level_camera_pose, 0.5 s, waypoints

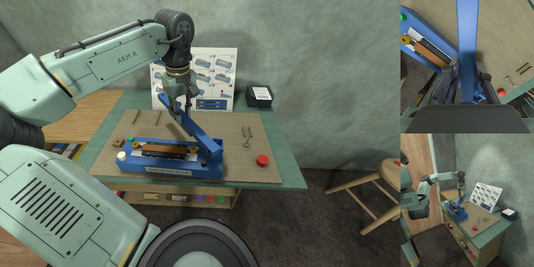R -60 337 405, -1 100 0, 81 0 58, 29. Base. Camera 518, 0 73 69, 100 0 0
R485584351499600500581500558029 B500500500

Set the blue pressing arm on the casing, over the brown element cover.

R474582336499600500524500597020
